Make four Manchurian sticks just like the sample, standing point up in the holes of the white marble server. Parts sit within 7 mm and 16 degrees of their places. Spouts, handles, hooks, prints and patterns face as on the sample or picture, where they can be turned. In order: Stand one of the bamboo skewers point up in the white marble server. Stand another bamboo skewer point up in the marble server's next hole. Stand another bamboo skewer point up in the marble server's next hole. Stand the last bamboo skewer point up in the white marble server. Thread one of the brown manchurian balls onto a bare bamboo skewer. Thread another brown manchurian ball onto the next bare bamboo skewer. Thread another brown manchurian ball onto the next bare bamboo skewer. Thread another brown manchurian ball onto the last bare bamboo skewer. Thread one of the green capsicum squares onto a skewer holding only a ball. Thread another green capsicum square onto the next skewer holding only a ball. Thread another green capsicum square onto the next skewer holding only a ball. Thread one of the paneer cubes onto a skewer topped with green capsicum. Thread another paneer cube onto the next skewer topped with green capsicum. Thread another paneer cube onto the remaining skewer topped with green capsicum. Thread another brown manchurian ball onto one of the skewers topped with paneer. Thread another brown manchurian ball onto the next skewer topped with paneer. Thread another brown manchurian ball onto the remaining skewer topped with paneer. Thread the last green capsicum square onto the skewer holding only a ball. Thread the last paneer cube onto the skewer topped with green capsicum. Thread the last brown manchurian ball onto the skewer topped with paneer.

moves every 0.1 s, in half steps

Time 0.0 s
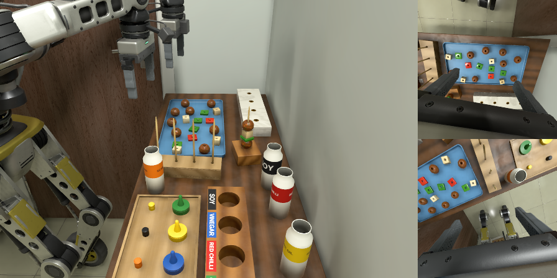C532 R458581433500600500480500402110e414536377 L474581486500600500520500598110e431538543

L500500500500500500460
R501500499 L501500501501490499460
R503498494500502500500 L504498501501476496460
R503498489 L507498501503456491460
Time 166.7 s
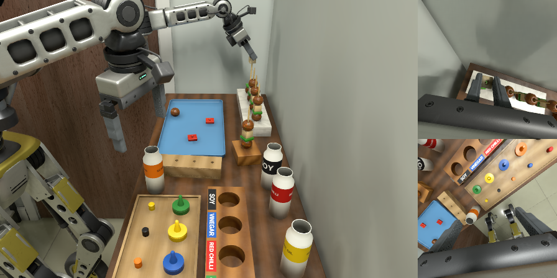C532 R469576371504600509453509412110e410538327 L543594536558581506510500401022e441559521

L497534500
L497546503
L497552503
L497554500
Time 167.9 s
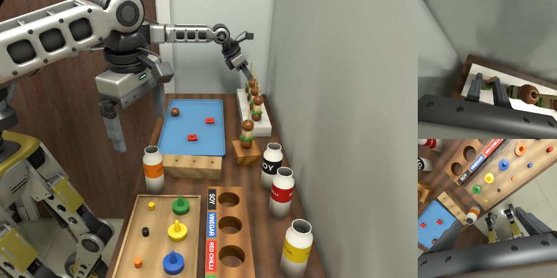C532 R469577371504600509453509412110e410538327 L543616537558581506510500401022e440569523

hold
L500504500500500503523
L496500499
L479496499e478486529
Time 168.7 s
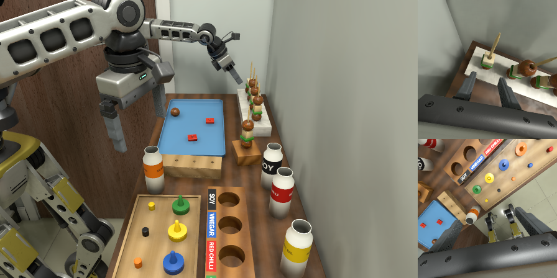C532 R470577371503600509453509412110e410538327 L527615533557582510517500401045e427566536

L410514457499484501500
L409518453500482500500
L409520453500482500500
L409518453499482501500
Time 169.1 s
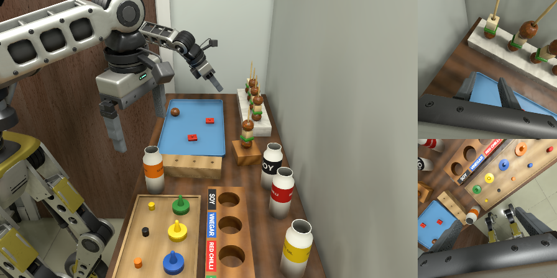C532 R470577371503600509453509412110e410538327 L507619523555582517530500404045e414565544

L409518453499482501500
L409518453500486503500
L409518453
L410518455500498500500
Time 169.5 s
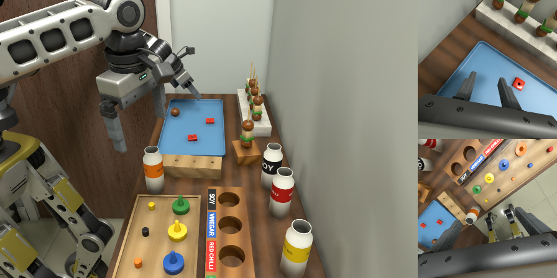C532 R470577371503600509453509412110e410538327 L487622513553582521537500407045e406565547

L412518456
L420516459
L434512467
L460508481
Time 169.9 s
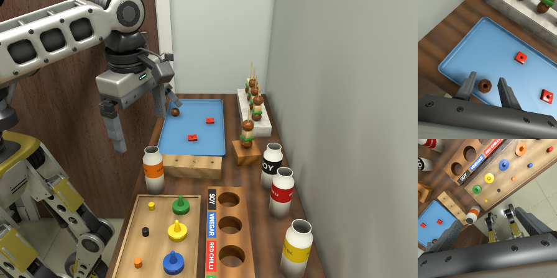C532 R470577371503600509453509412110e410538327 L471625505554582521537500407045e400564549

L486504492
hold
hold
hold
hold
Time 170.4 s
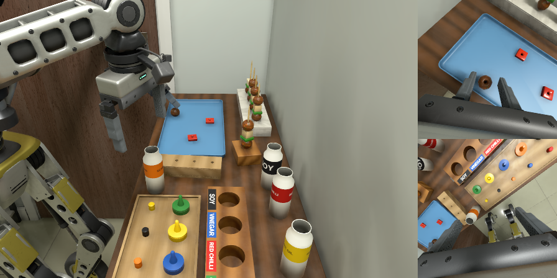C532 R470577371504600509453509412110e410538327 L471626504553582521537500407045e400564549

L501518501
L501536501
L500540500
L499534501
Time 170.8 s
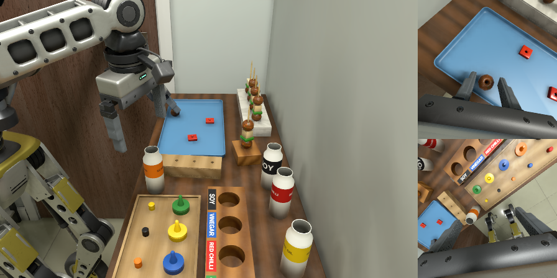C532 R470577371504600509453509412110e410538327 L471632504553582521537500407045e402564549

L500526500
L500518500
L500508500
hold
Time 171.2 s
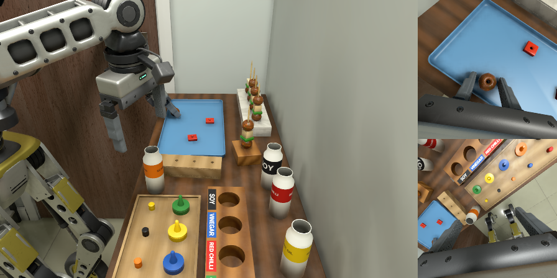C532 R470577371504600509453509412110e410538327 L471636504553582521537500407045e403565548

hold
L500500500500500500483
hold
hold
hold
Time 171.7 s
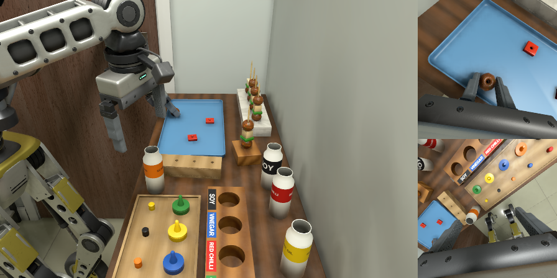C532 R470577371504600509453509412110e410538327 L471636504553582521537500407031e403565548

L500486500
L500460500500500500497
L511436505
L533422515
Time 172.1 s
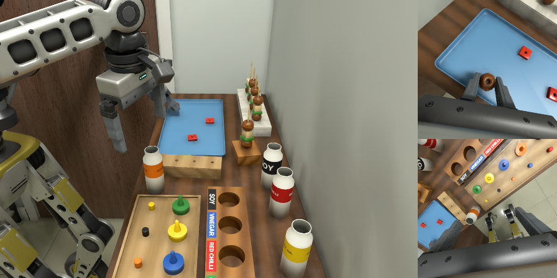C532 R470577371504600509453509412110e410538327 L472628505554582521537500407031e401564549

L554422527
L570432534500502500500
L581442537
L587448540500502500500
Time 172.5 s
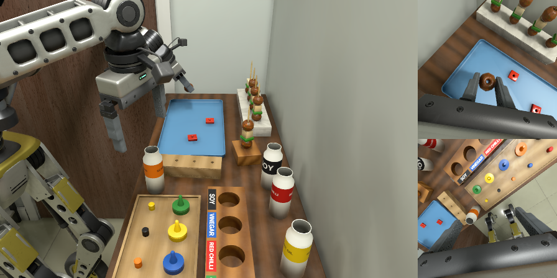C532 R470577371504600509453509412110e410538327 L486613512553582521537500407031e403563548

L588450541
L588452544
Re501500501 L587452543501502499500e549494478
L587452543e553488474
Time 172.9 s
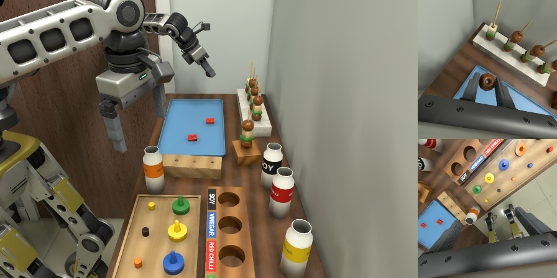C532 R470577371504600509453509412110e410538327 L505602521553582520535500406031e413563544

L590450543
L587454543
L580458538500502500500
L568462533
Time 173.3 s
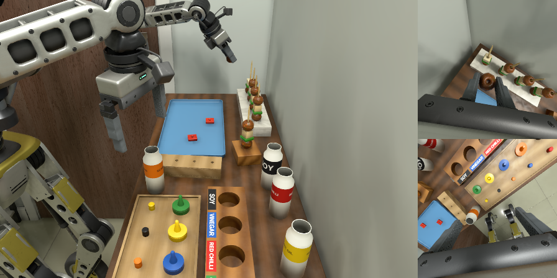C532 R470577371504600509453509412110e410538327 L524592530553583519534500406031e426561536

L547474523
L521490512
L506498503
hold
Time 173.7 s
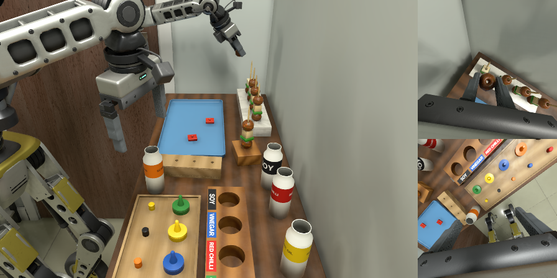C532 R470577371504600509453509412110e410538327 L530588533553582519534500406031e431559532

L500500500501500499500
L518500507
L548500516
L561508517
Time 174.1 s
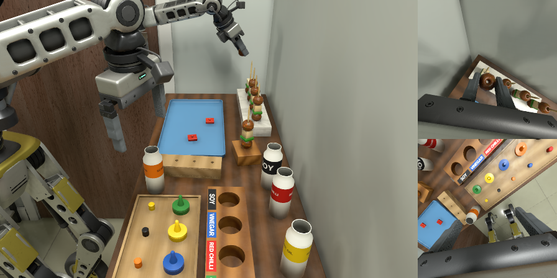C532 R469576371504600509453509412110e410538327 L535588535554582519534500406031e435559528

L553524515
L533532509
L513530504
L503528503
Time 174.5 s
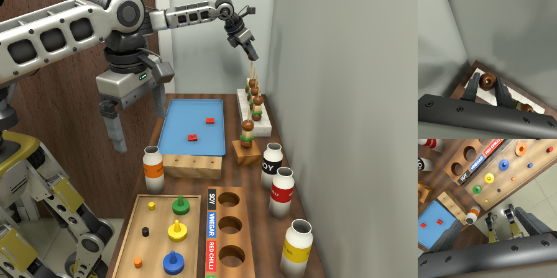C532 R470577371504600509453509412110e410538327 L543594537554582519534500406031e442560520

L499526501
L499530501
L497540503
L499550501
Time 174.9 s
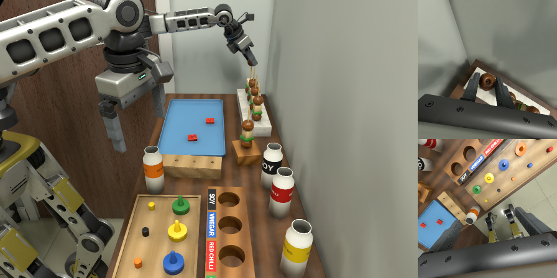C532 R469576371504600509453509412110e410538327 L543600537554582519534500406031e441563521

L499554501
L499556501
L499558501
L499546501
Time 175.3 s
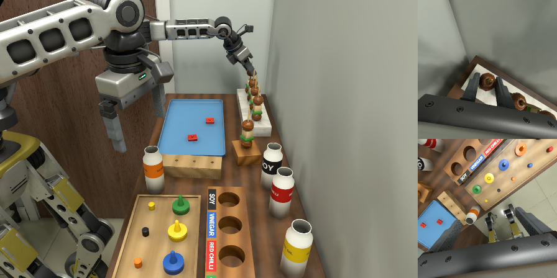C532 R469577371504600509453509412110e410538327 L543610537554582520534500406031e441567522

L499526501
hold
hold
L499504501499500501529
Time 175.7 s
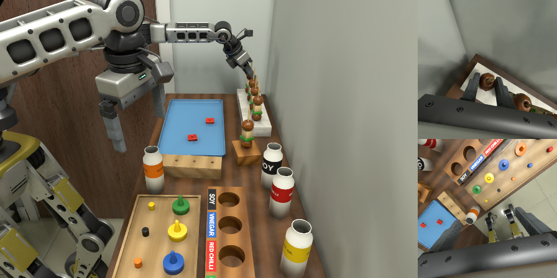C532 R469577371504600509453509412110e410538327 L543613537555582519534500406031e441568522

L497498500
L491484497
L484464493
L473448491503508494500
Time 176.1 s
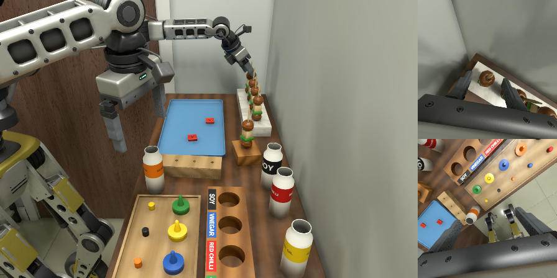C532 R470577371503600509453509412110e410538327 L540608536555582519533500406060e439566524

L464438488505516489500
L452438484504522484500
L445440480503526483500
L440444478503528483500
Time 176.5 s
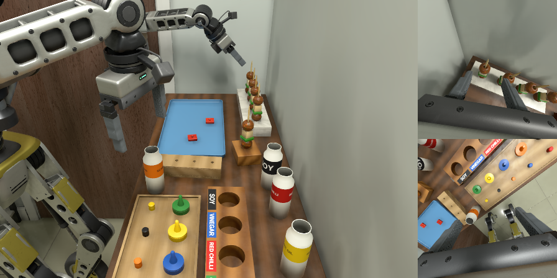C532 R470577371503600509453509412110e410538327 L529594532567574511517500401060e424564538

L439448477503526483500
L443458478501524484500
L454468484498520487500
L474482492498512493500
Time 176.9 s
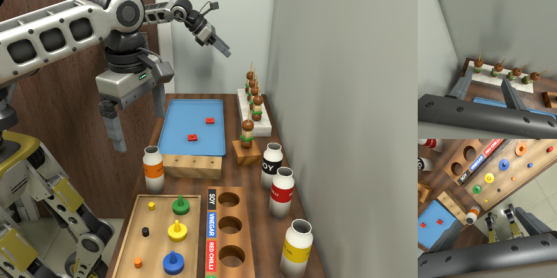C532 R469576371503600509453509412110e410538327 L518586528575566501501500400060e409563546

L491494497
hold
hold
hold
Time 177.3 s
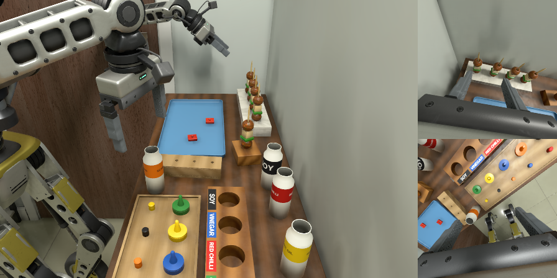C532 R470577371504600509453509412110e410538327 L517585528575566500500500400060e408563547

hold
hold
hold
hold
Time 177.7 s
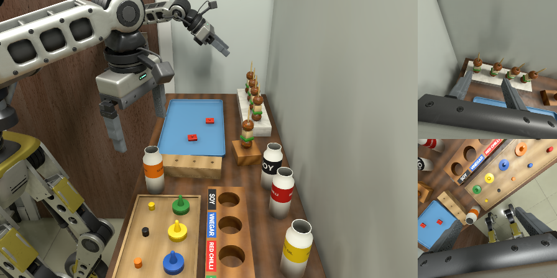C532 R470577371504600509453509412110e410538327 L518585528575566500500500400060e408563547

done
